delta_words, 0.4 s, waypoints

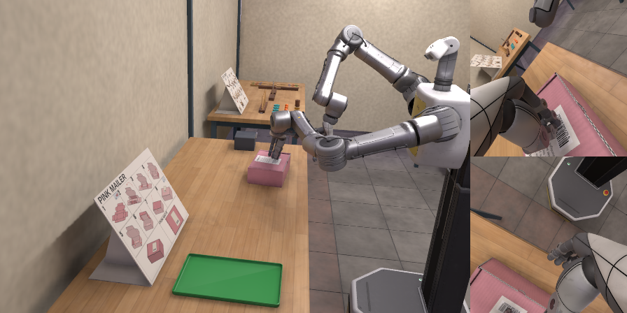R 345 617 1769, -78 59 22, 56 81 -16, 104, tips 9 -10 133, 25 111 135, 7 112 135, -11 112 132. L 203 684 1805, -21 98 5, -27 -1 -96, 0, tips 19 -48 130, 27 -58 137, 6 -50 133, -11 -54 131. Base. Camera 784, 1 36 93, 100 -3 0

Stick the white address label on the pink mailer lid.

R left 1 down 1 away 1 tipaway 0t500500500i500501500m500501500r500501500 L right 1 up 9 near 1 tipaway 0t500504502i500501500m501497501r500500500 B500500500
